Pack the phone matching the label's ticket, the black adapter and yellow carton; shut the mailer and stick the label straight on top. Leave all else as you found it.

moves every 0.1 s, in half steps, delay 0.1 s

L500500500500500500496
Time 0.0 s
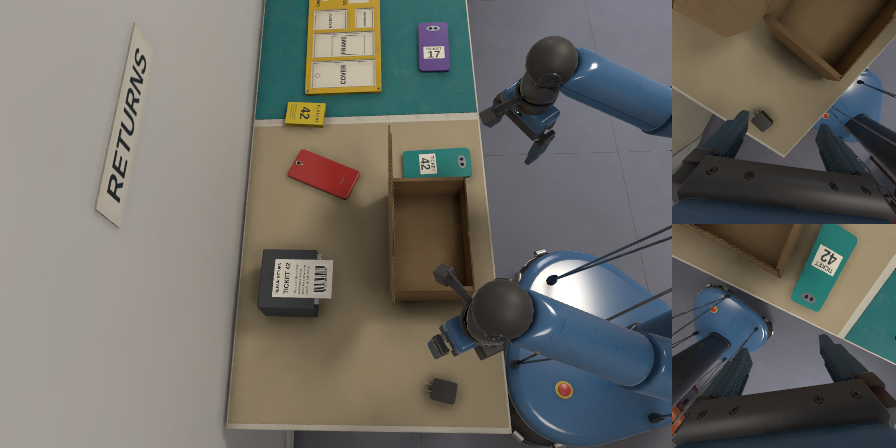C567 R566727384497600501442498581094e642693369 L532725288492600503591506542094e610693267

R494504501498504505500 L499502503506498503500
R481510503496510513500 L495508507514494509491
R471516504493514522500 L492514511520490512500
R465520507490518528500 L492516515526486516496
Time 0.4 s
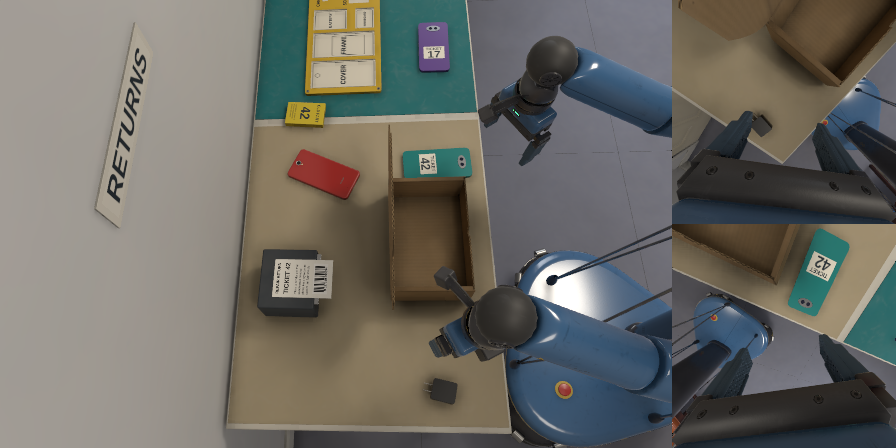C567 R563729384490600499446496584094e643693369 L531726289488599509589507545085e612693266

R463522508489520531500 L492516515529486517500
R463522506491520530500 L492516515528486519495
R461520507491520530500 L489516514528486519500
R461520507491518530500 L489514514529486517494
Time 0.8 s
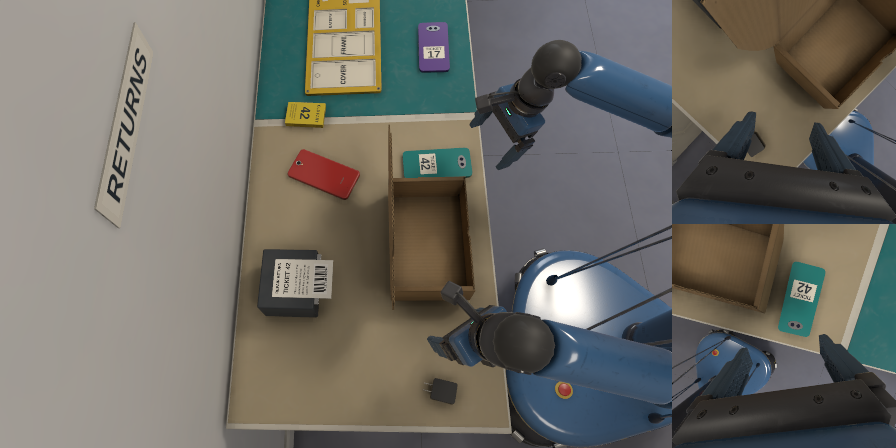C567 R555734386468595494461493592094e648693368 L530730293473592528583507556076e621693264

R462520509491520530500 L489514514529486517500
R462520509488520529500 L489514514530486518496
R462520509488520529500 L490514512528486519500
R461520507491520530500 L490514512527486518497
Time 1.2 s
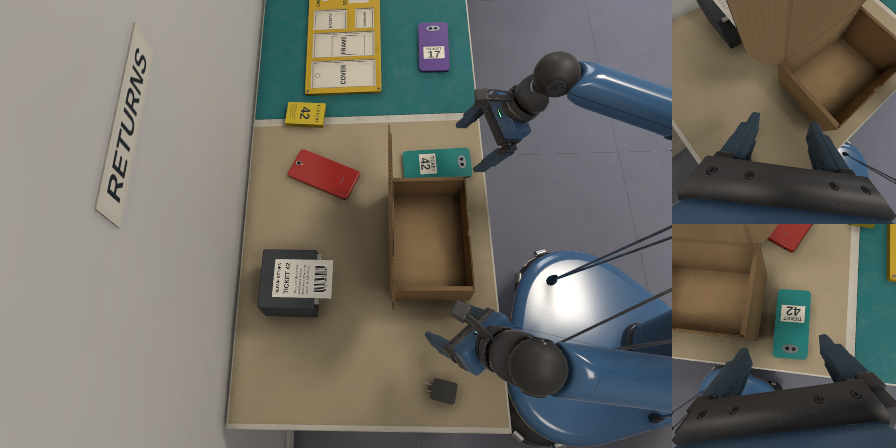C567 R546738388448585493476494597094e652693367 L527733296458580543576504565066e630693263

R463520506491520530500 L492512511523488515500
R463520506490520528500 L495508507517490511500
R469518505491518522500 L497504504510494506500
R477514503493514517500
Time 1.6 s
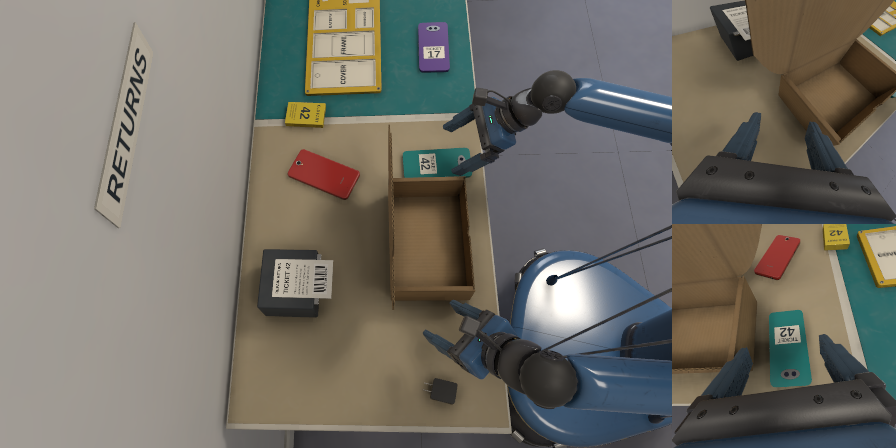C567 R538743389430572496493498600094e654693366 L526736298447568551569500572063e636692263

R485508501497508511500
hold
hold
hold
hold
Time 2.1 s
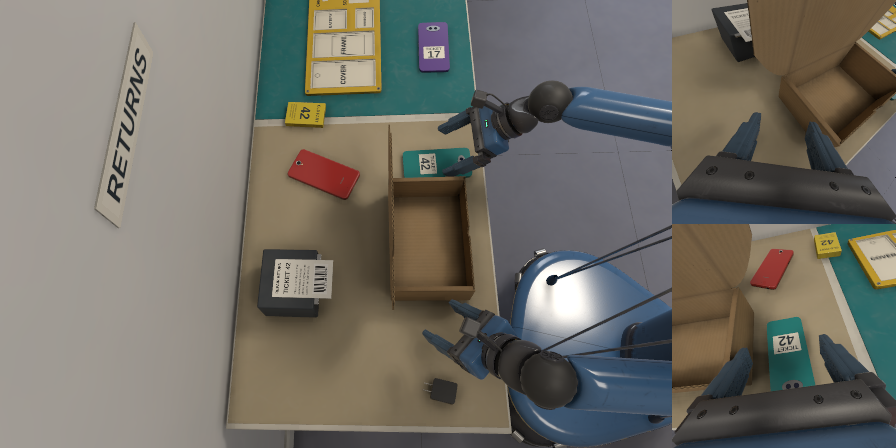C567 R535744390426567498498500600094e654693366 L526735298446567551569500572063e637692263

R491516500
R480532501
R473538500
R473538500500502500460
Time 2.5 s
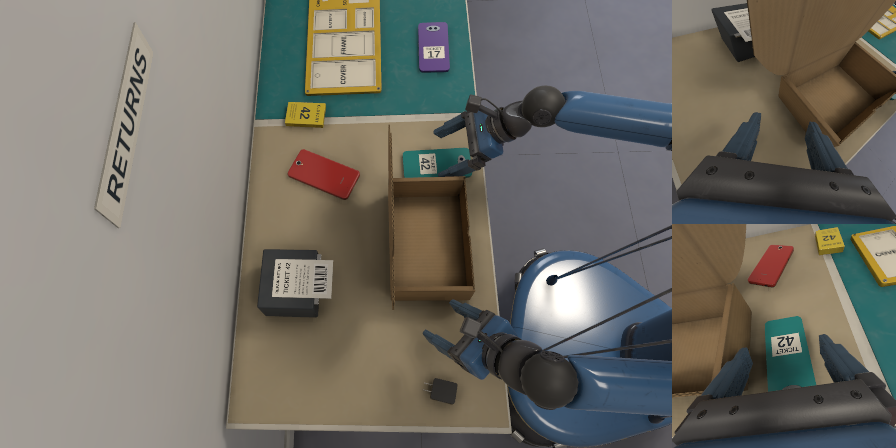C567 R532749390426567498498500600094e651693367 L526735298446567551569500572063e637692263

R479534498500502500460
R484526499500500500460 L500500500
R491514500500500500460
R498504501500500500460
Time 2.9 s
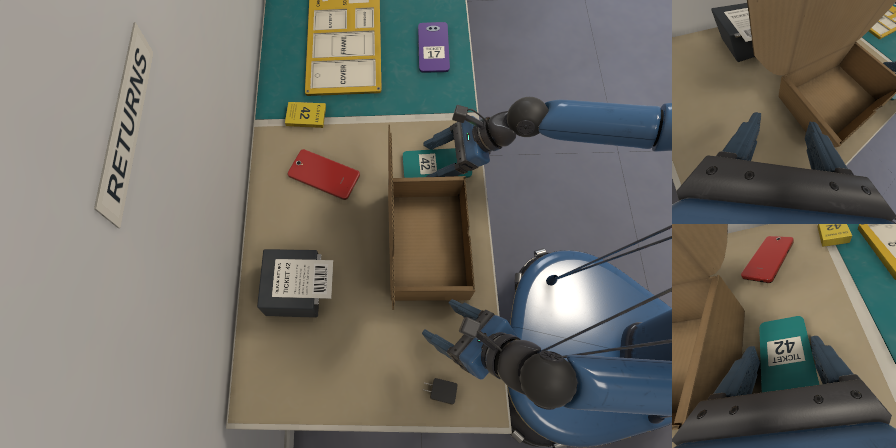C567 R527755390426567499498500600072e645693369 L525736298446567551569500572063e637692263

R502504499500500500490
R502504499499500498490
R502504499499500498490
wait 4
R507472501500498500500
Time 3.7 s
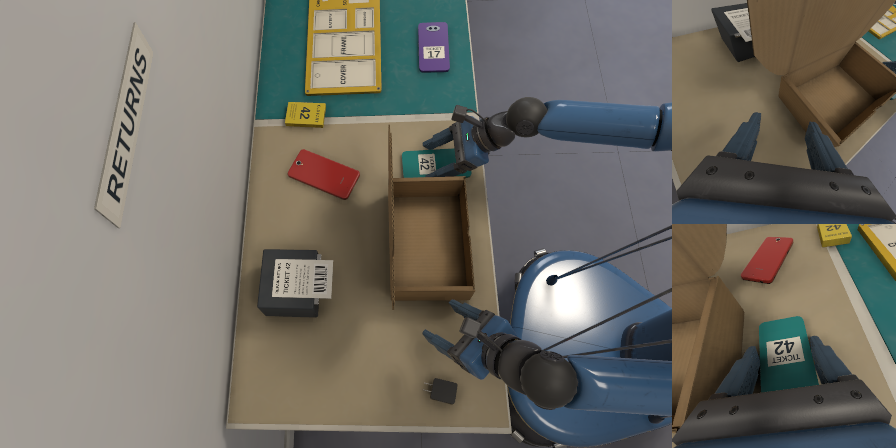C567 R527755390426567499498500600071e645693369 L526735298446567551569500572063e637692263

R515444503499494498500
R537436510499482498500
R561444514501470497500
R574456516501466497500
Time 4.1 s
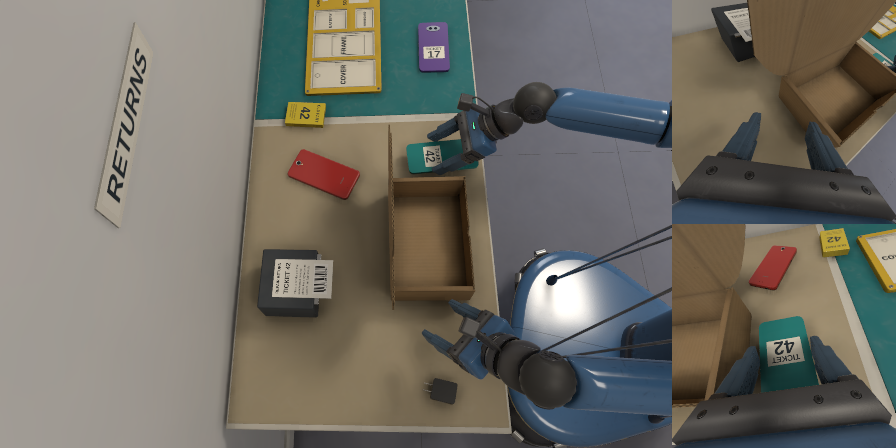C567 R531747391427568494492500600071e649693368 L525736298446567551569500572063e637692263

R575464515501464497500
R569470507500462500500
R561472496500462500500
R551472481502464499500
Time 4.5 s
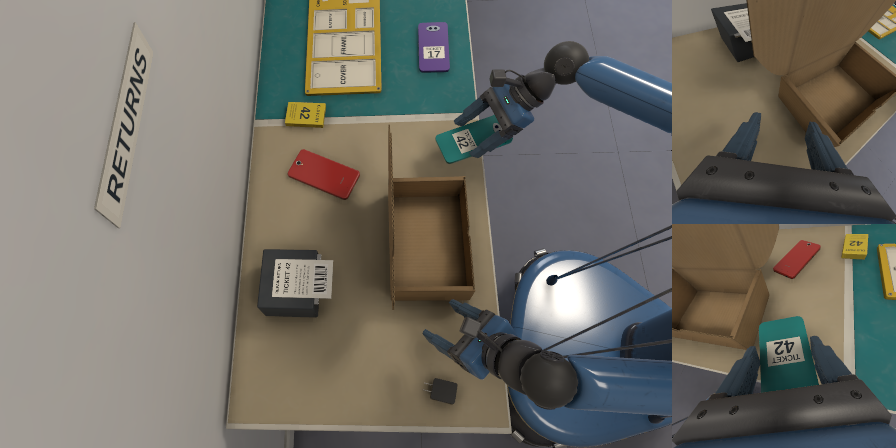C567 R548738393432569475466500594071e654693364 L526735298446567551569500572063e637692263

R545474465499464498500
R537476449499462498500
R528476441498462501500
R520476429498464501500
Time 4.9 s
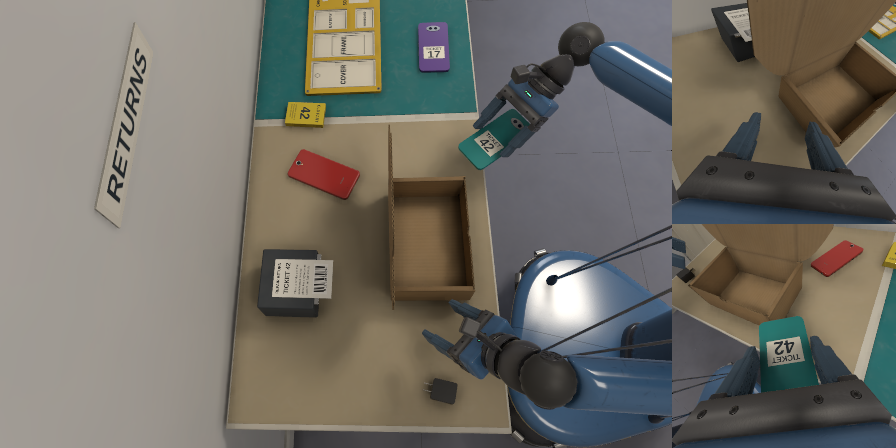C567 R557733386442569458441500581071e655693363 L525736298446567551569500572063e637692263

R515476420498464501500
R511476416496464502500
R507478418496466502500
R503482431498472501500
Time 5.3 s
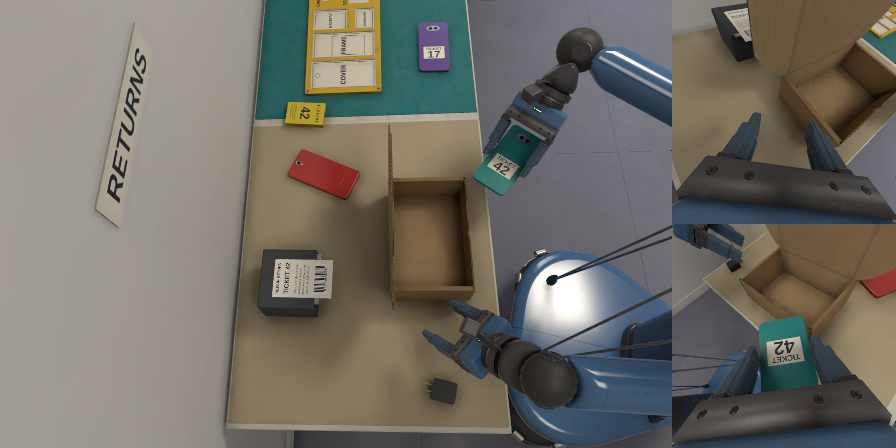C567 R561728370455568442422500562071e657693364 L525736298446567551569500572063e637692263

R500486448498482501500
R501492470498490501500
hold
hold
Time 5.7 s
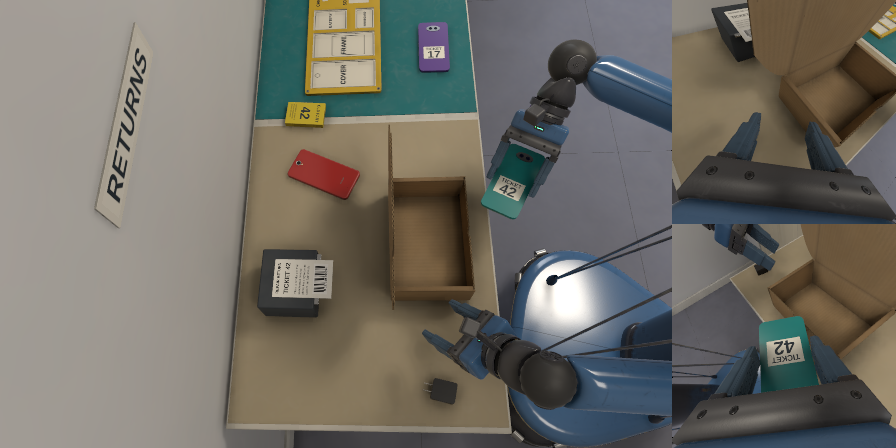C567 R561725358464567436413500549071e656693365 L525736298446567551569500572063e637692263

hold
B501498504
B503494514
B507488528
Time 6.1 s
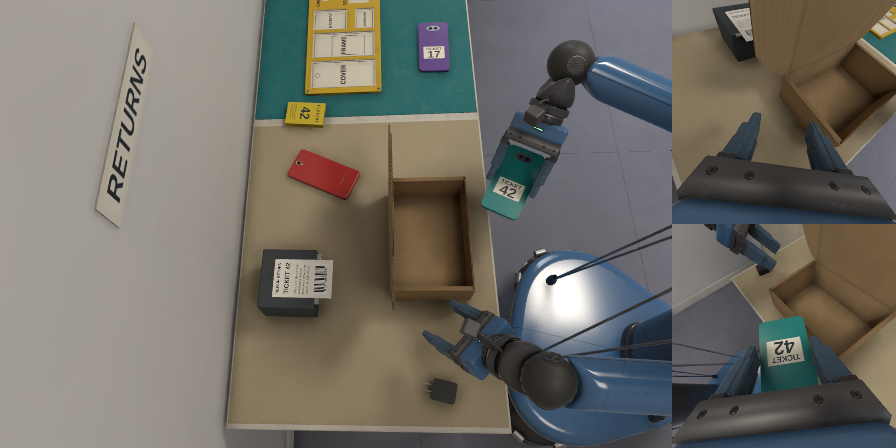C567 R561725358464567435413500548071e656693365 L526735297446567551569500573063e637692263

B511482543
L497500503500500500500 B514477555
B516474563
L499500503 B517472568
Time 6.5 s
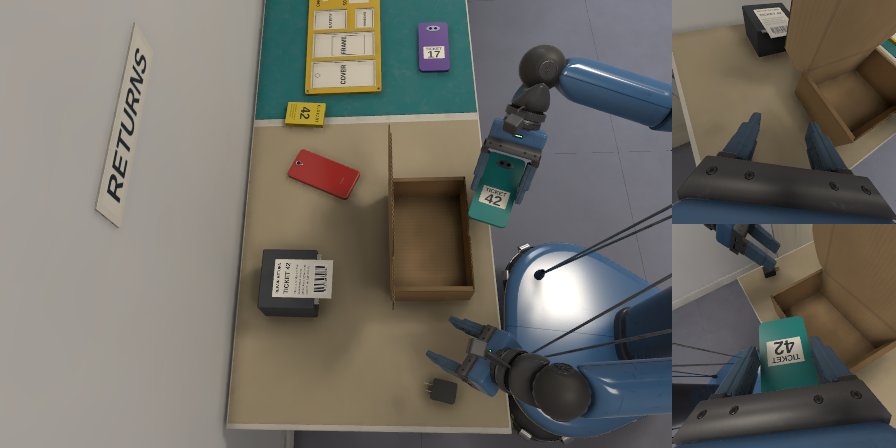C567 R552725353474567431407500536071e647693373 L526735288439567543558500582063e640692269

B517471570
R500498498 B517472569
B516475563
B514478555
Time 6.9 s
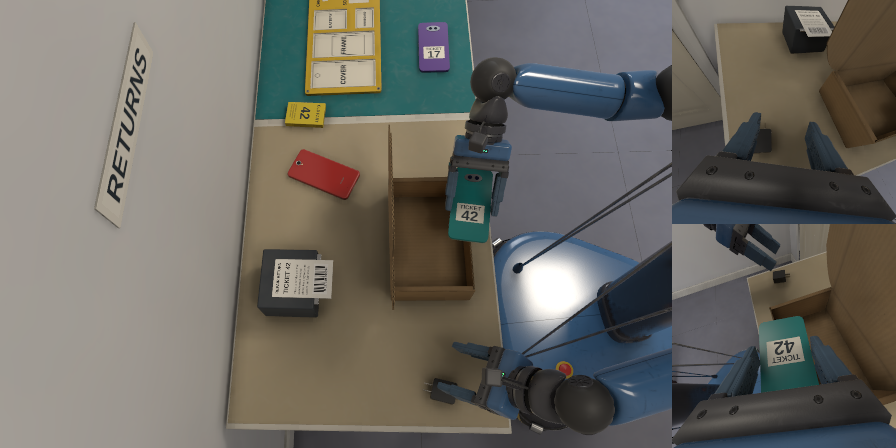C567 R541725345489567427401500515071e629693384 L528735276432567529539500592063e645692281

B511482544
B507487531
B503494515
hold
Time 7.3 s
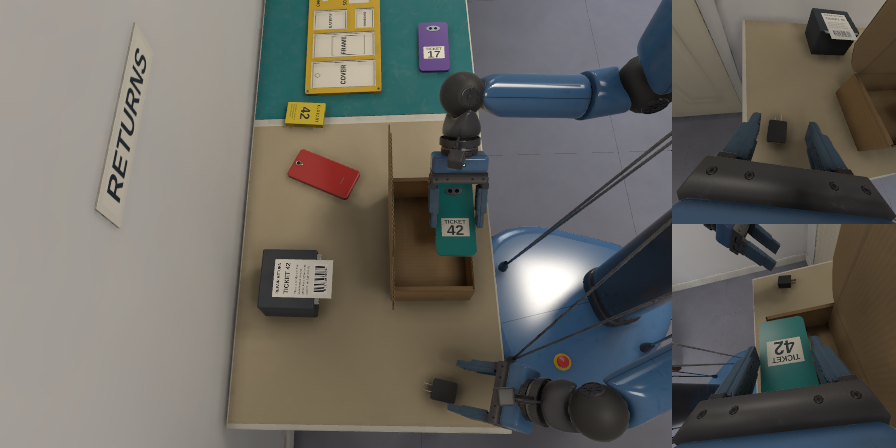C567 R534725339498567426400501503071e616693389 L530736269429567520528500596063e646692289

hold
hold
hold
hold
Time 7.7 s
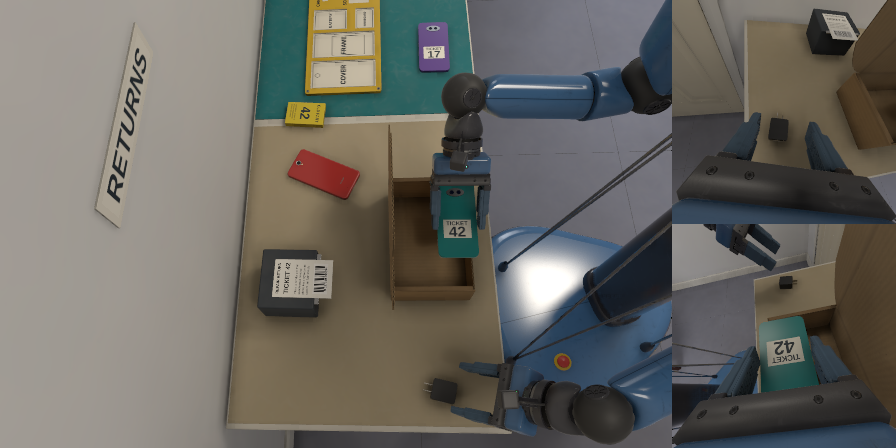C567 R535725338498567426400500503071e616693389 L531735269429567521528500596063e646692289

hold
hold
hold
R498502498
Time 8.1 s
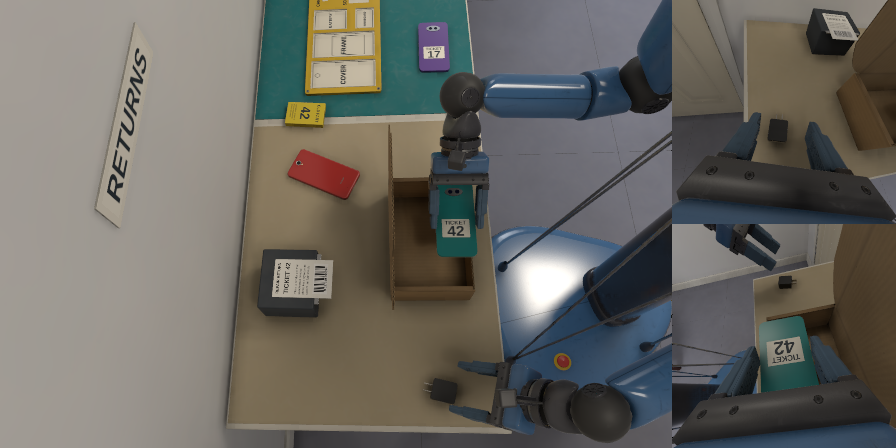C567 R535725339498567426400500503071e615693389 L531736269429567520528500596063e646692290

R480518492
R460536484500498500500
R454538484
R462530488
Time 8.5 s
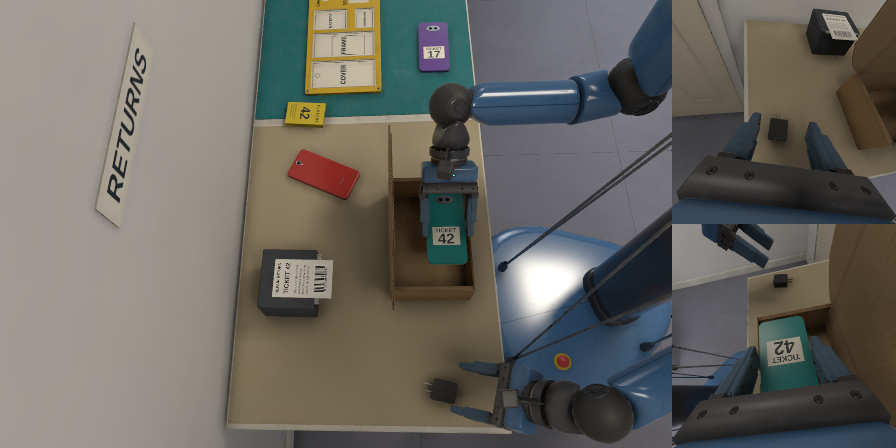C567 R529730336499567426400500502071e611693389 L531735269429567520528500596063e646692290

R480516494500500502500
hold
R502498500
hold
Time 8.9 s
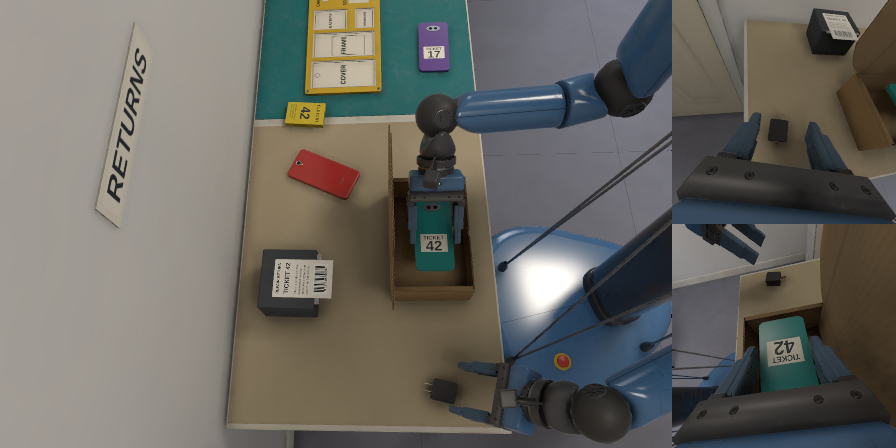C567 R525733335498567426400500502071e606693388 L531736269429567520528500596063e646692290

L500504500
L502522498500496500500
R500504500 L504542496500494500500
R500530500 L498554500500494500500
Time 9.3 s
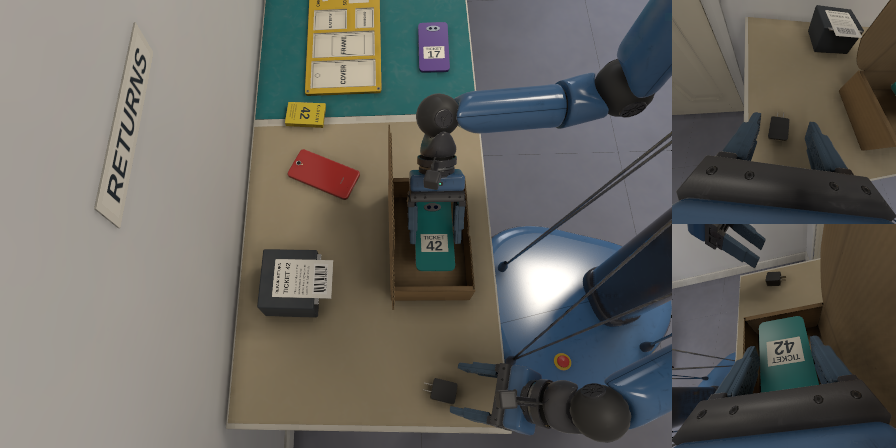C567 R525734335498567426400500502071e606693388 L531739269428567519526500597063e646692290

R502560500 L488556502
R500574502 L478552504
R500574502 L474544506500500500460
R500560500500500500500 L476536506500500500460
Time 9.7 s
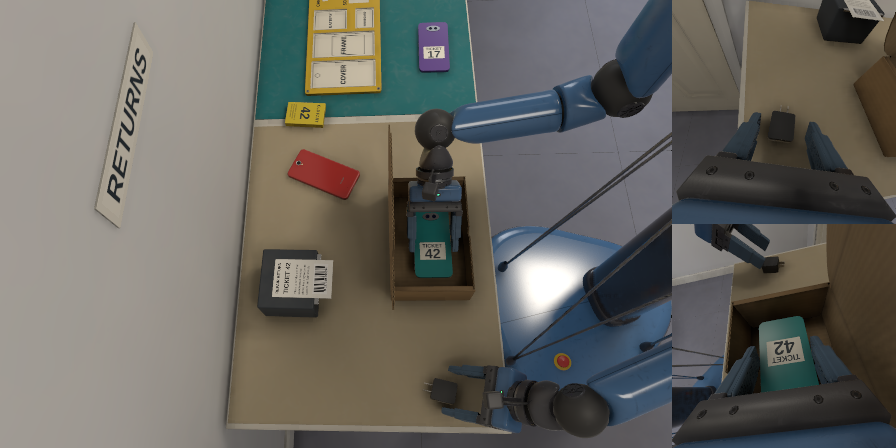C567 R525747335498567426400500502071e605693388 L528751269428567518524500597063e643693288

R500544500500500500513 L482526504500498500460
R500522502 L492514502
L498504500500500500500
L500500500500500500460
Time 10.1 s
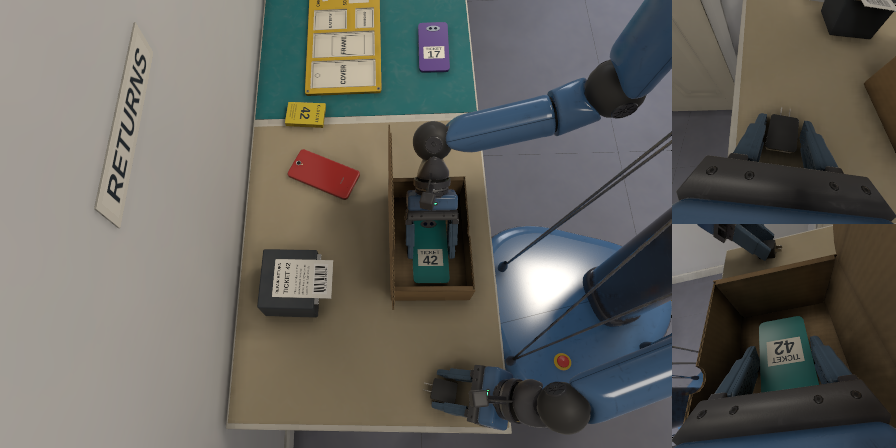C567 R525755335499567425400500502075e602693388 L525756270428567517523500597041e639693286

L500498500500500500462
hold
hold
L502500500
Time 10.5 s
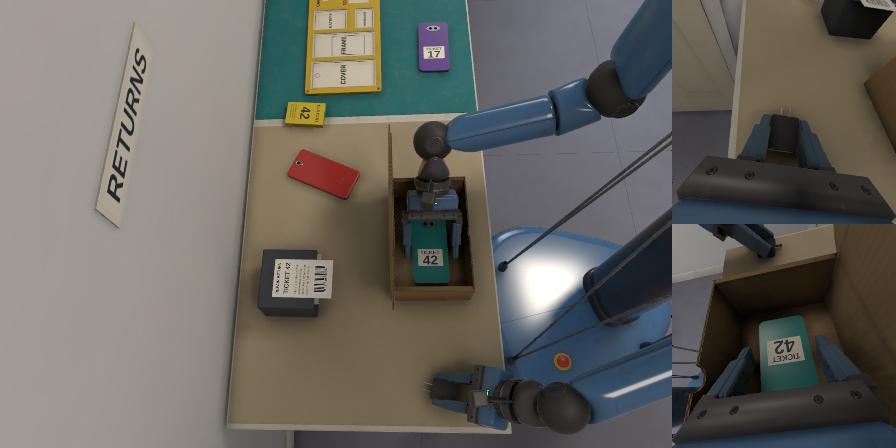C567 R525755335499567426400500502084e603693388 L525756270428567518524500597037e639693286

hold
hold
hold
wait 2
R500466500 L500468506500504500500
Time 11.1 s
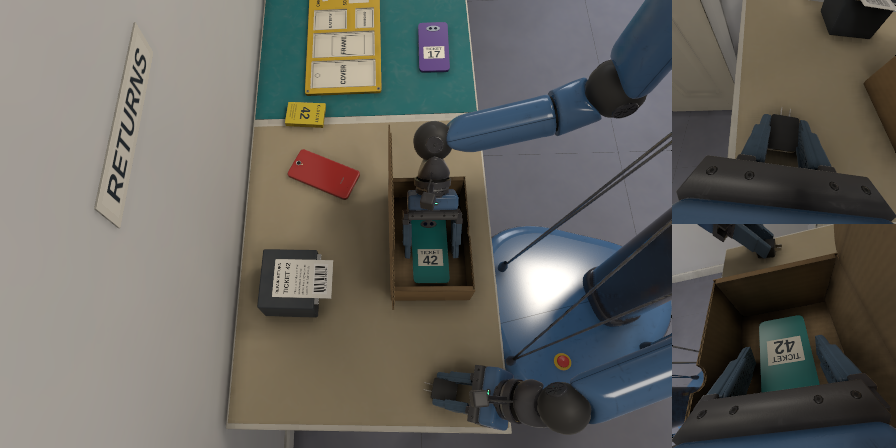C567 R525755335498567426400500502084e603693388 L525756270428567518524500597037e639693286

R500432506500502500500 L500436514500508500500
R502414526502508498500 L502432536500520500500
R504412548502516498500 L502444556500532502500
R502426572502524500500 L502456566502536502500
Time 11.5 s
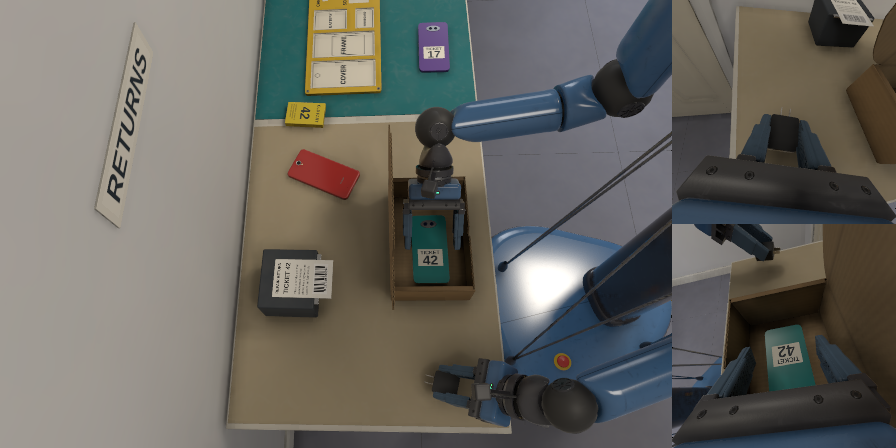C567 R525743338497567426400500505084e606693388 L525746274430567523531500595037e641693286

R501446592504530498500 L502464566502538500500
R501456602504534498500 L502468564500538500500
R501460604504536498500 L504470566500538502500
R499462604504536498500 L504474568502536502500
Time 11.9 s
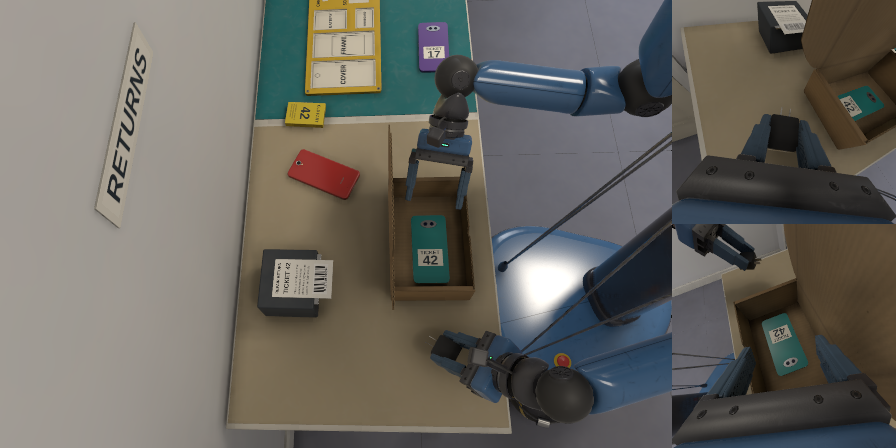C567 R526729357481569430404500526084e616693387 L525737288438567542556500583037e639693285

R495464606504536498500 L504478570502536500500
R487472602504536498500 L503482576500538498500
R477480598504538500500 L501484580500538500500
R463488590504538500500 L499490582502536500500
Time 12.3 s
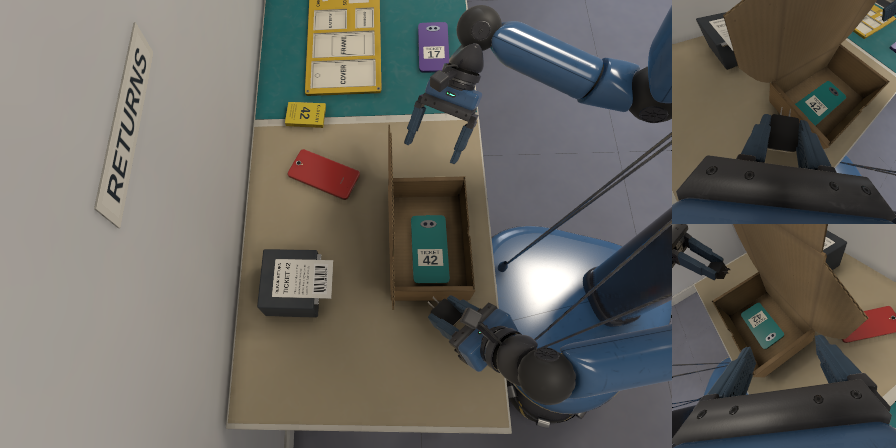C567 R525721379464571440414501551084e618693384 L526732304452566557577500564037e633693284

R453498582502538500500 L499492586502536500500
R445506576500540502500 L499496590500538500500
R440512570500540504500 L499500590500538500500
R432518562500538504500 L499502594500536500500
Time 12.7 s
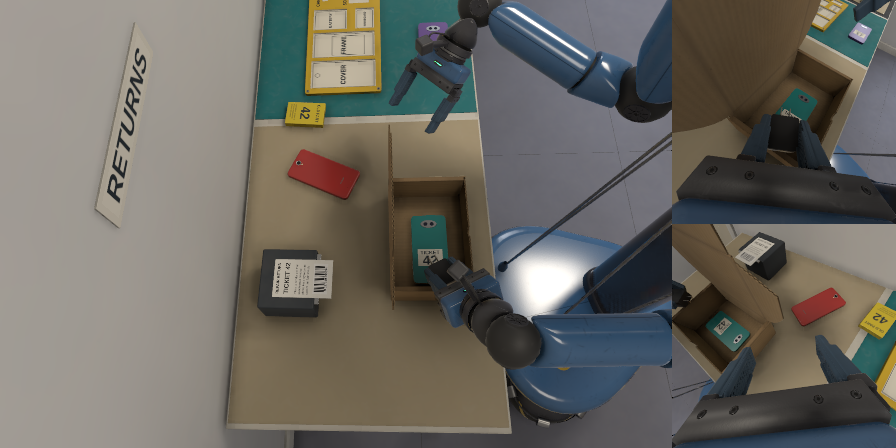C567 R515720397448571453433499574084e613693385 L526731323470566569592500540037e624693283

R426522557500538504500 L499504596500536500500
R420528553500538506500 L497506596498536500500
R416532549500538506500 L497508590498532500500
R412536545500540506500 L498508572500526500500
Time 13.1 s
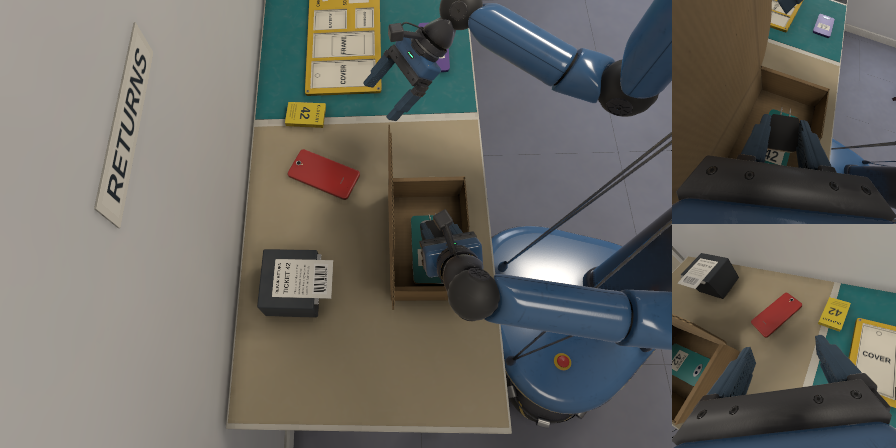C567 R499725410435569469456498590084e607693389 L526732344490567574599500513037e611691287

R408540541498540506500 L500506552500518500500
R408542537498538508500 L500502526500510500500
R406544535498536508500 L500500506
R406546531498536508500
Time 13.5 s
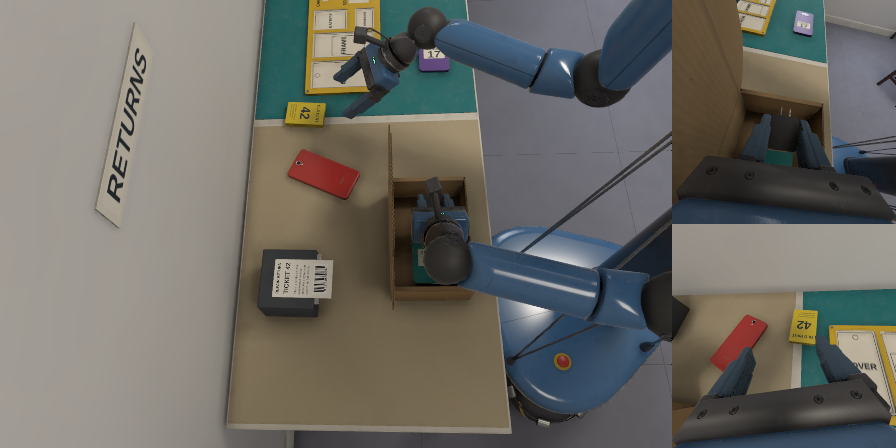C567 R479734420426566489484499599084e596693393 L526733356501567574600500498037e602688292

R410544527500534506500
R428536522500526504500
R448526514500518504500
R474514506500510502500
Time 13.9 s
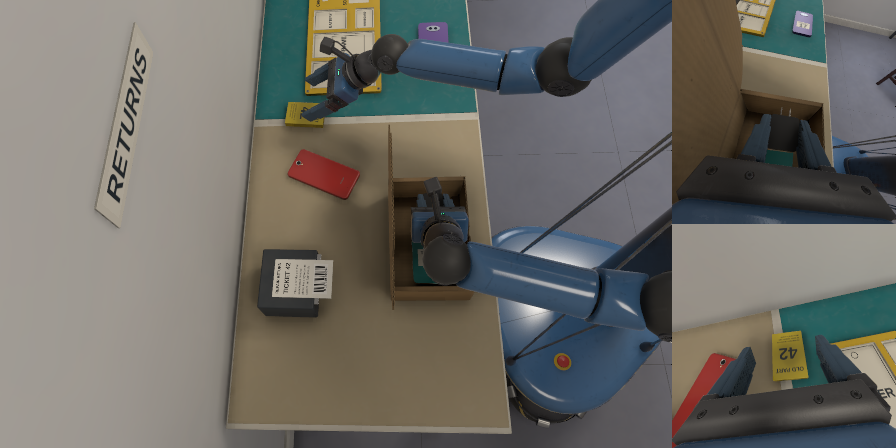C567 R459744426422562507509500600084e578688398 L526733356501567574600500498037e602688292

hold
hold
hold
hold
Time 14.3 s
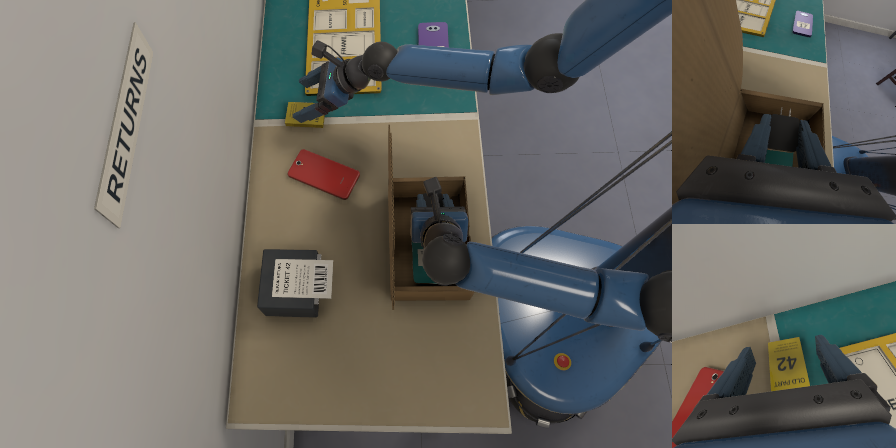C567 R457745427422562510512500599084e577688398 L526733356501567574600500498037e602688292

hold
R488514500 L498530500500500500506
R476528502 L498558500
R470536502 L500568500
